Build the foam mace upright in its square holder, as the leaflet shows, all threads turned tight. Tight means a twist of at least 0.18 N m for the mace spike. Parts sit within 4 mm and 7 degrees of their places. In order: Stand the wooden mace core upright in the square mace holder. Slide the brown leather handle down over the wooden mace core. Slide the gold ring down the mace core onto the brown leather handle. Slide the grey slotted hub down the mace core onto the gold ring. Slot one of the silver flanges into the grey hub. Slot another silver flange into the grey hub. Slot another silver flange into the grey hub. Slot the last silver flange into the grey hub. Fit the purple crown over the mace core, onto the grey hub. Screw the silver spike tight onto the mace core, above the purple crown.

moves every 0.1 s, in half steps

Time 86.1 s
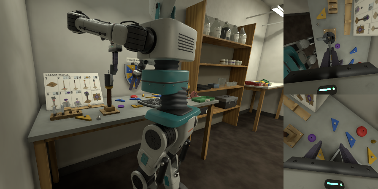C512 R482549537466592519549500587077e572493557 L453508488498600500441499581007e422450421

hold
hold
L500518500
L500538500
L498548498
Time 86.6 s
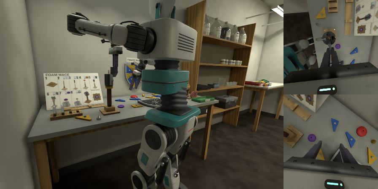C512 R482549537466592519549500587077e572493557 L453512488498600500442499581007e422452421

L498552498
L500546500
L500538500
L500528500
L500520500
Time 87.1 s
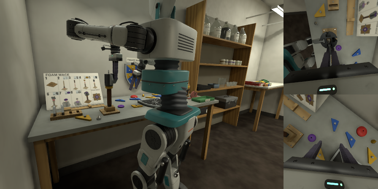C512 R482549537466592519549500587077e572493557 L453524488498600500441499581007e420458421

L500510500
hold
hold
L500502500500500500522
hold
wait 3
